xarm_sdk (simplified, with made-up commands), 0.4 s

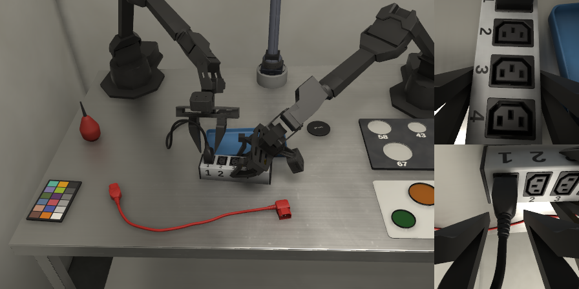R 455 -109 87, 53 4 -85, -8 100 0, 33. L 451 -40 26, 6 -63 -78, -100 -3 -5, 50. Camera 1181 110 762, -73 -19 -66, -20 98 -6
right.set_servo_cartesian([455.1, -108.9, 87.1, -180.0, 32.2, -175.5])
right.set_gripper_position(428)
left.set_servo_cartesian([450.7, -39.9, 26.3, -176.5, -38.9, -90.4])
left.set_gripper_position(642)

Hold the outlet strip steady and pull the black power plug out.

right.set_servo_cartesian([452.1, -110.7, 75.4, -180.0, 30.6, -177.2])
right.set_gripper_position(430)
left.set_servo_cartesian([450.9, -39.9, 26.4, -176.5, -39.0, -90.3])
left.set_gripper_position(586)
